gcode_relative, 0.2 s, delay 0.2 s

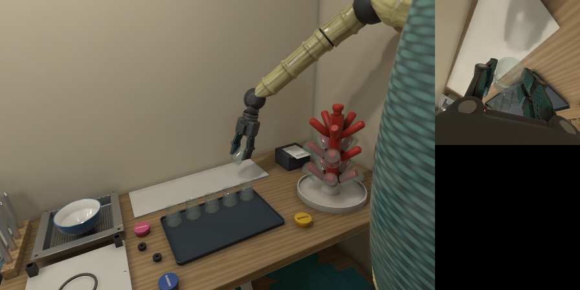R 824 -321 138, 14 28 -95, -98 -7 -16, 50. Camera 72 430 673, 70 -58 -42, -67 -74 -9

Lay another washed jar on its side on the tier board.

G91 G1 X12.4 Y-9.8 Z-17.2 A6.9 B2.7 C-3.8 S40.5
